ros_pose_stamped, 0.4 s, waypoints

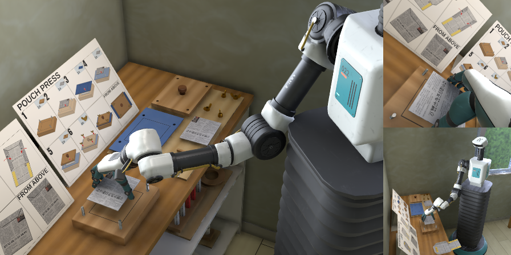R 577 -278 878, 2 -2 -100, 73 -68 3, 96, tips 16 -11 124, 21 104 125, 4 104 125, -13 102 121, -27 97 106. Base. Camera 699 841 2001, -23 -74 -63, -95 31 -1
pose: {position: {x: 0.5766, y: -0.2777, z: 0.8782}, orientation: {x: 0.917, y: 0.399, z: 0.004, w: 0.012}}
gripper: {position: 0.0960}
thumb: {thumb_x: 0.0157, thumb_y: -0.0105, thumb_z: 0.1236}
index: {index_x: 0.0210, index_y: 0.1039, index_z: 0.1248}
middle: {middle_x: 0.0039, middle_y: 0.1043, middle_z: 0.1250}
ring: {ring_x: -0.0126, ring_y: 0.1024, ring_z: 0.1213}
little: {little_x: -0.0273, little_y: 0.0972, little_z: 0.1060}
base: {forward: 0.0000, left: 0.0000, turn_left: 0.000}

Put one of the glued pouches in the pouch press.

pose: {position: {x: 0.5744, y: -0.2793, z: 0.8460}, orientation: {x: 0.915, y: 0.403, z: 0.007, w: 0.008}}
thumb: {thumb_x: 0.0153, thumb_y: -0.0079, thumb_z: 0.1241}
index: {index_x: 0.0210, index_y: 0.1033, index_z: 0.1249}
middle: {middle_x: 0.0039, middle_y: 0.1041, middle_z: 0.1250}
ring: {ring_x: -0.0126, ring_y: 0.1011, ring_z: 0.1215}
little: {little_x: -0.0274, little_y: 0.0993, little_z: 0.1045}
base: {forward: 0.0000, left: -0.0001, turn_left: 0.000}
